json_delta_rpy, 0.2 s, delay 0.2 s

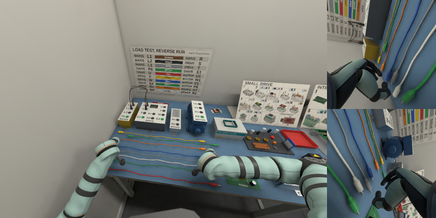R 337 -298 42, -11 -49 -86, 97 -24 1, 10, tips 15 23 90, 15 55 92, 6 37 62. L 469 229 42, 13 49 -86, -97 23 -1, 10, tips 15 -24 91, 14 -56 92, 5 -37 63. Base. Head -7 36. Camera 120 -8 603, 75 -10 -65, -12 -99 1

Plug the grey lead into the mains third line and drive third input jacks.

{"right": {"position": {"x": 6.4, "y": -2.3, "z": -3.7}, "rotation": {"roll": 0.1, "pitch": 0.5, "yaw": 0.0}}, "left": {"position": {"x": 6.3, "y": -2.2, "z": -3.2}, "rotation": {"roll": 0.1, "pitch": 0.5, "yaw": 0.0}}, "base": {"forward": 1.9, "left": -0.6, "turn_left": 0.0}}
